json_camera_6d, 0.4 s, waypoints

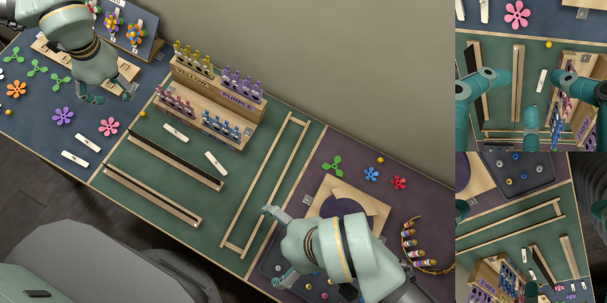R 119 173 686, -14 22 97, -98 9 -16, 135, tips 0 -76 146, 65 37 147, -65 38 146. L -250 -132 797, 4 37 93, -10 -92 37, 47, tips 0 31 146, 28 -16 147, -27 -16 147. Base. Camera 897, 3 -36 -93
{"right": {"position": [0.119, 0.173, 0.686], "rotation": [0.124, 0.971, -0.203, -0.982, 0.091, -0.164], "gripper": 0.135, "thumb": [0.000, -0.076, 0.146], "index": [0.065, 0.037, 0.147], "middle": [-0.065, 0.038, 0.146]}, "left": {"position": [-0.250, -0.132, 0.797], "rotation": [-0.994, 0.110, 0.004, -0.101, -0.924, 0.369], "gripper": 0.047, "thumb": [0.000, 0.031, 0.146], "index": [0.028, -0.016, 0.147], "middle": [-0.027, -0.016, 0.147]}, "base": [0.000, 0.000, 0.000]}

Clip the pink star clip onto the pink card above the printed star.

{"right": {"position": [0.119, 0.173, 0.685], "rotation": [0.124, 0.971, -0.203, -0.982, 0.091, -0.164], "gripper": 0.135, "thumb": [0.000, -0.076, 0.146], "index": [0.065, 0.037, 0.147], "middle": [-0.066, 0.038, 0.146]}, "left": {"position": [-0.294, -0.113, 0.777], "rotation": [-0.898, 0.433, -0.073, -0.429, -0.829, 0.359], "gripper": 0.047, "thumb": [0.000, 0.031, 0.146], "index": [0.027, -0.016, 0.147], "middle": [-0.027, -0.015, 0.147]}, "base": [0.000, 0.000, 0.000]}
